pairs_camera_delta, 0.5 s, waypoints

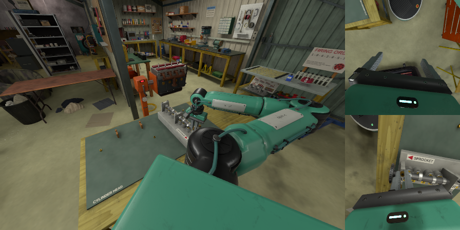R 130 76 692, 0 79 62, -82 -35 45, 11. L -420 213 -115, 1 79 62, 17 61 -78, 110. Base. Head -66 38. Camera 671, 0 -78 -62

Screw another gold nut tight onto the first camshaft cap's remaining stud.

R: position x=+0 y=+2 z=+1 rotation rx=-0.1 ry=+47.2 rz=+37.2 grip=-11 | L: position x=+0 y=-1 z=+0 rotation rx=+0.0 ry=+0.2 rz=+0.4 | base forward=+0 left=+0 turn_left=+0.0 | head pan=+0.1 tilt=+0.0
